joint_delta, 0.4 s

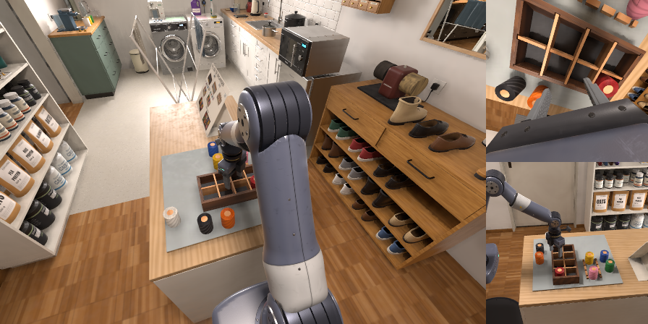R joints -2 40 84 0 56 -37, 532 12 136, 0 0 -100, 62 -79 0, 66. Torso joints 580. Base. Camera 19 130 749, 68 -21 -70, -29 -96 0

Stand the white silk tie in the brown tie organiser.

R401499504499498596500 B500500500
